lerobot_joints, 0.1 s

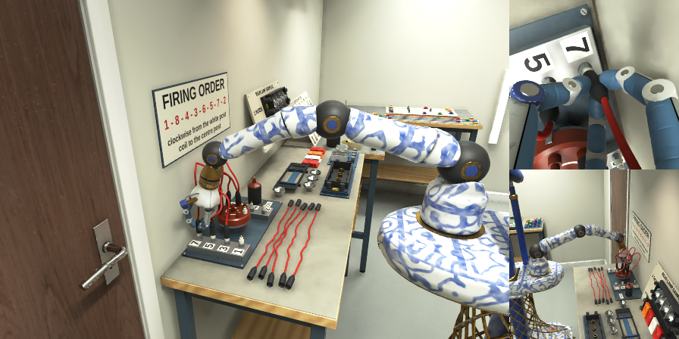R joints -11 66 -2 49 -2 48 57, 752 105 81, 30 -1 -95, 67 -71 21, 10, tips 0 -11 143, 15 6 145, -8 8 142. Torso joints 579. Base. Camera 271 894 623, 32 -87 -37, -94 -34 -3
{"j1.pos": -11.0, "j2.pos": 65.9, "j3.pos": -2.5, "j4.pos": 49.3, "j5.pos": -1.8, "j6.pos": 48.1, "j7.pos": 56.9, "grip.pos": 7, "thumb_x.pos": 0.0, "thumb_y.pos": -11.3, "thumb_z.pos": 143.3, "index_x.pos": 15.1, "index_y.pos": 5.9, "index_z.pos": 145.2, "middle_x.pos": -7.6, "middle_y.pos": 8.4, "middle_z.pos": 142.1, "t1.pos": 579.2, "forward.pos": 0.0, "left.pos": 0.0, "turn_left.pos": 0.0}

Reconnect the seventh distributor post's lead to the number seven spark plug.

{"j1.pos": -10.7, "j2.pos": 68.0, "j3.pos": -2.0, "j4.pos": 47.1, "j5.pos": -1.5, "j6.pos": 48.8, "j7.pos": 56.6, "grip.pos": 17, "thumb_x.pos": 0.0, "thumb_y.pos": 11.7, "thumb_z.pos": 128.2, "index_x.pos": -19.6, "index_y.pos": -11.6, "index_z.pos": 117.6, "middle_x.pos": 20.5, "middle_y.pos": -11.9, "middle_z.pos": 118.2, "t1.pos": 577.9, "forward.pos": 0.1, "left.pos": 0.0, "turn_left.pos": 0.0}
